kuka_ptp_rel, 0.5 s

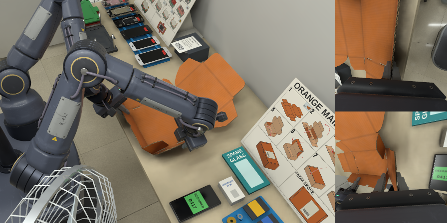R joints -37 45 -70 90 43 76 -39, 489 -219 127, -1 35 -94, 1 -94 -35, 30. L joints -1 46 43 132 -103 62 30, 388 40 36, 53 0 -84, -84 -1 -53, 3. Torso joints 450. Base. Camera 149 -734 977, 31 57 -76, 90 -44 3

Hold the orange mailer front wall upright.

R: PTP_REL {A1 -13.98, A2 -9.23, A3 -6.67, A4 9.47, A5 -10.80, A6 -8.84, A7 -13.96}
L: PTP_REL {A1 0.01, A2 0.10, A3 -0.07, A4 0.01, A5 -0.14, A6 0.01, A7 0.08}
L: GRIP(0.0)
